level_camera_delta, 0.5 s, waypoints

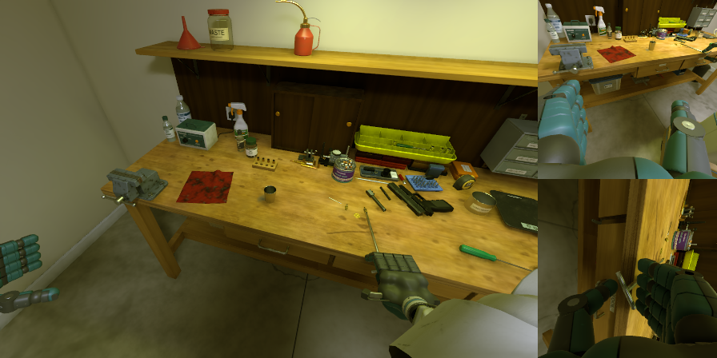R 369 688 362, 8 56 83, 6 -83 56, 34, tips 0 -31 180, 43 28 183, 14 28 183, -14 28 183, -43 28 183. L -588 546 278, 59 40 69, 78 -8 -62, 156, tips 0 97 180, 43 -93 183, 14 -93 183, -14 -93 183, -43 -93 183. Camera 695, 0 64 76, 100 0 0

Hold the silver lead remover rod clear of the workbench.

R502509513500500500501t500499499i500500500m500500500r500500500l500500500 L500500500500500500500
